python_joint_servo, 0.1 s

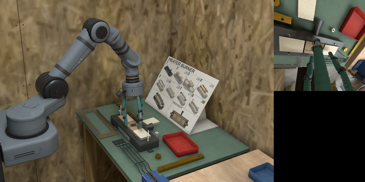R joints -37 31 37 103 -30 49 -53, 561 73 74, 0 -20 -98, 86 -50 10, 75. Torso joints 796. Base. Camera -110 -1090 826, 46 79 -40, 87 -49 3
arm.servo_j([-0.649, 0.549, 0.652, 1.799, -0.530, 0.855, -0.932])
arm.gripper.move(0.075)
torso.move(0.796)
base.move(0.000, 0.000, 0.000)

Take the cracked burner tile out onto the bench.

arm.servo_j([-0.650, 0.549, 0.658, 1.799, -0.529, 0.849, -0.928])
